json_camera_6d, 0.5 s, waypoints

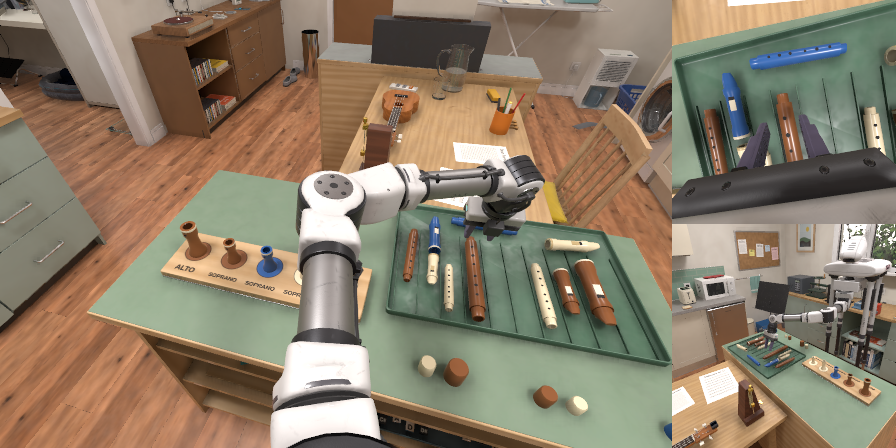R 340 23 785, 7 47 88, 98 13 -15, 41. Base. Camera 645, 0 -73 -69
{"arm": {"position": [0.340, 0.023, 0.785], "rotation": [0.189, -0.873, 0.450, 0.980, 0.135, -0.150], "gripper": 0.041}, "base": [0.000, 0.000, 0.000]}

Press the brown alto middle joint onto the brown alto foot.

{"arm": {"position": [0.344, 0.033, 0.795], "rotation": [0.207, -0.874, 0.440, 0.976, 0.151, -0.158], "gripper": 0.041}, "base": [0.000, 0.000, 0.000]}
